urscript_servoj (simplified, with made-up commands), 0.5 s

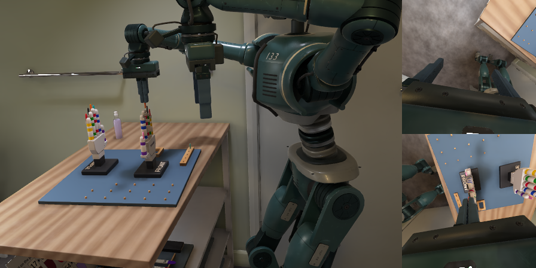R joints 103 29 -87 84 -79 101 -19, 503 -127 280, 0 0 -100, 97 -25 0, 1. L joints -3 120 23 105 124 -99 25, 352 386 373, 0 0 -100, 0 -100 0, 110. Torso joints 438. Base. Camera 409 1105 552, -7 -95 -32, -99 9 -7
right: servoj([1.8018, 0.5025, -1.5116, 1.4617, -1.3861, 1.7588, -0.3302])
right: rq_move(253)
left: servoj([-0.0528, 2.0989, 0.4013, 1.8269, 2.1725, -1.7222, 0.4278])
left: rq_move(0)
set_torso([0.438])
set_base([0.000, 0.000, 0.0000])

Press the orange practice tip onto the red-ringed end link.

right: servoj([1.7648, 0.5109, -1.5274, 1.4778, -1.4137, 1.7219, -0.3299])
right: rq_move(255)
left: servoj([-0.0547, 2.1002, 0.4019, 1.8259, 2.1729, -1.7213, 0.4274])
set_base([0.000, 0.000, 0.0004])
